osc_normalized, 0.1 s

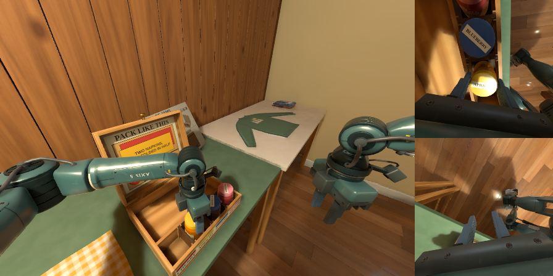R 358 -300 173, -1 1 -100, -100 0 1, 36. L 406 23 85, -1 0 -100, -90 -43 1, 55. Base. Camera 121 -3 508, 88 -3 -47, -4 -100 0

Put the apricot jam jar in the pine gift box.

[0.000, 0.000, 0.000, 0.000, 0.000, 0.000, 0.35, 0.001, 0.002, -0.004, 0.000, 0.000, 0.000, -0.31, 0.000, 0.000, 0.000]
